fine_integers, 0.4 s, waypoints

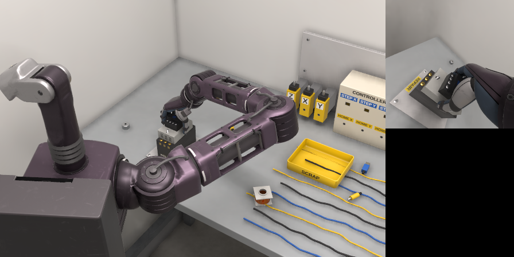R 480 -141 87, 0 0 -100, 49 87 0, 53, tips 13 8 104, 17 74 106, 3 74 105, -10 74 102, -23 74 91. Base. Camera -685 -349 1042, 77 11 -63, 10 -99 -4
47958,-14082,8689,-7976,-30356,12,5326,1295,822,10444,1742,7405,10568,326,7410,10494,-1049,7403,10234,-2320,7365,9143,0,0,0

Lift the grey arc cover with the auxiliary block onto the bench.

48851,-12985,13689,-7990,-30421,-42,3853,1398,2754,10160,1739,6511,10567,330,6615,10403,-1035,7027,10235,-2318,7127,9241,-12,15,2
